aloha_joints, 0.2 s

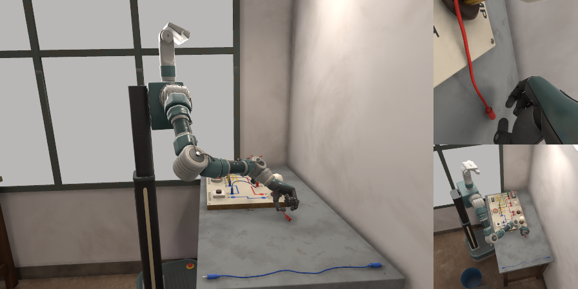R joints -5 53 -20 103 -5 -65 32, 450 -448 835, -5 -62 -78, 100 -8 0, 10, tips 18 29 106, 18 65 108, 6 44 74, -10 40 66, -22 40 59. Torso joints 789. Base. Camera -75 -1246 1323, 27 94 -22, 96 -28 -2
[-0.079, 0.928, -0.352, 1.793, -0.091, -1.126, 0.558, 0.10, 0.018, 0.029, 0.106, 0.018, 0.065, 0.108, 0.006, 0.044, 0.074, -0.010, 0.040, 0.066, -0.022, 0.040, 0.059, 0.789, 0.000, 0.000, 0.000]

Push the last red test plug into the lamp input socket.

[-0.096, 0.950, -0.371, 1.776, -0.100, -1.057, 0.580, 0.11, 0.018, 0.029, 0.106, 0.018, 0.064, 0.108, 0.006, 0.044, 0.074, -0.010, 0.040, 0.066, -0.022, 0.040, 0.059, 0.789, 0.000, 0.000, 0.000]
